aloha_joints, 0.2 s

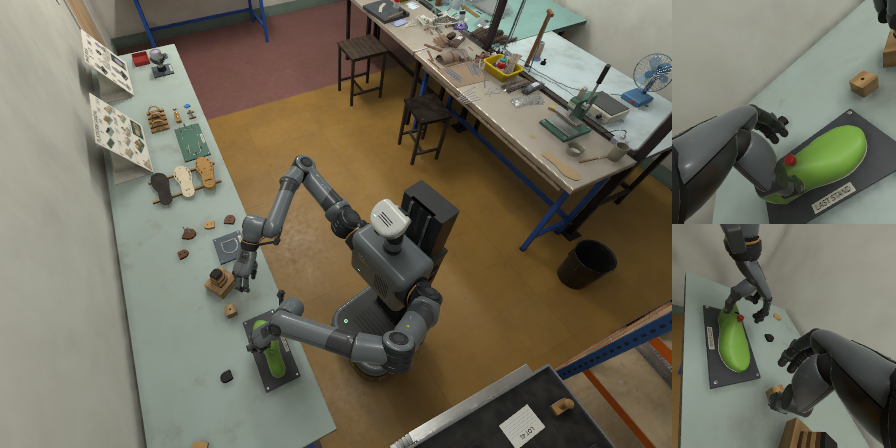R joints 109 111 -91 132 106 -47 12, 519 -246 970, 15 9 -98, 83 54 17, 42, tips 16 18 124, 26 76 125, 6 76 125, -13 40 67. L joints 118 48 -98 88 -87 59 -125, 579 -43 914, 0 1 -100, -98 22 1, 66, tips 17 -5 124, 27 -88 125, 6 -88 125, -13 -40 66. Torso joints 443. Base. Camera 635 426 2168, -36 -46 -81, -79 61 0
[2.059, 0.829, -1.710, 1.533, -1.511, 1.024, -2.187, 0.69, 0.017, -0.005, 0.124, 0.027, -0.088, 0.125, 0.006, -0.088, 0.125, -0.013, -0.040, 0.066, 1.909, 1.936, -1.586, 2.299, 1.842, -0.821, 0.206, 0.44, 0.016, 0.018, 0.124, 0.026, 0.076, 0.125, 0.006, 0.076, 0.125, -0.013, 0.040, 0.067, 0.443, 0.000, 0.000, 0.000]

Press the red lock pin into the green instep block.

[2.099, 0.865, -1.676, 1.502, -1.449, 1.084, -2.261, 0.71, 0.017, -0.004, 0.124, 0.027, -0.089, 0.125, 0.006, -0.089, 0.125, -0.013, -0.040, 0.066, 1.907, 1.937, -1.587, 2.302, 1.839, -0.818, 0.208, 0.43, 0.016, 0.017, 0.123, 0.026, 0.076, 0.125, 0.006, 0.076, 0.125, -0.013, 0.040, 0.066, 0.444, 0.000, 0.000, 0.000]
